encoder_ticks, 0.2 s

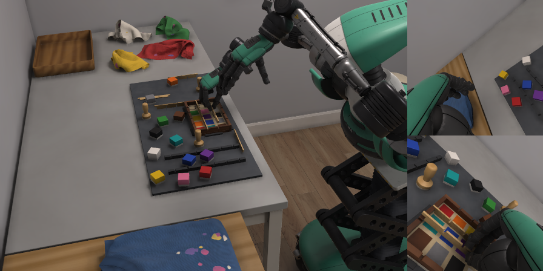R joints 142 89 -110 128 74 -66 37, 526 -308 859, 6 0 -100, 99 10 6, 0, tips 15 40 124, 24 54 125, 5 51 125, -10 43 56, -22 42 51. L joints 154 27 -85 89 96 -98 63, 518 34 1122, 0 0 -100, -100 0 0, 96, tips 15 12 123, 21 -106 124, 4 -106 125, -13 -107 122, -28 -104 102. Torso joints 91. Base. Camera 860 1093 1721, -17 -81 -56, -97 24 -4
3665,3061,796,3499,2889,1302,2465,0,15,40,124,24,54,125,5,51,125,-10,43,56,-22,42,51,3798,2352,1084,3066,3137,931,2770,96,15,12,123,21,-106,124,4,-106,125,-13,-107,122,-28,-104,102,91,0,0,2048

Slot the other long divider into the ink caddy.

3656,3053,792,3509,2857,1295,2475,0,16,58,117,21,45,121,6,39,118,-10,42,56,-21,41,51,3798,2353,1085,3066,3137,931,2770,96,15,12,123,21,-106,124,4,-106,125,-13,-107,122,-28,-104,102,91,0,0,2048
